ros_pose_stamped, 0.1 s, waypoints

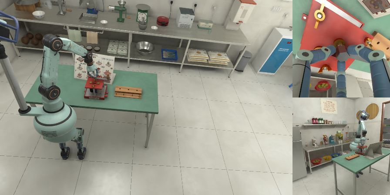R 315 -285 196, -1 -19 -98, -6 -98 19, 27, tips 0 -21 146, 19 12 146, -19 11 146. Base. Camera -1085 -600 1437, 68 -11 -73, -4 -99 11
pose: {position: {x: 0.3149, y: -0.2854, z: 0.1963}, orientation: {x: 0.995, y: -0.028, z: -0.001, w: 0.095}}
gripper: {position: 0.0272}
thumb: {thumb_x: 0.0000, thumb_y: -0.0209, thumb_z: 0.1460}
index: {index_x: 0.0188, index_y: 0.0115, index_z: 0.1464}
middle: {middle_x: -0.0189, middle_y: 0.0110, middle_z: 0.1464}
base: {forward: 0.0000, left: 0.0000, turn_left: 0.000}

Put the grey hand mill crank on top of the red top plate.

pose: {position: {x: 0.3150, y: -0.2859, z: 0.1959}, orientation: {x: 0.995, y: -0.029, z: 0.002, w: 0.099}}
gripper: {position: 0.0346}
thumb: {thumb_x: 0.0000, thumb_y: -0.0243, thumb_z: 0.1460}
index: {index_x: 0.0227, index_y: 0.0138, index_z: 0.1467}
middle: {middle_x: -0.0222, middle_y: 0.0121, middle_z: 0.1458}
base: {forward: 0.0004, left: 0.0003, turn_left: 0.000}
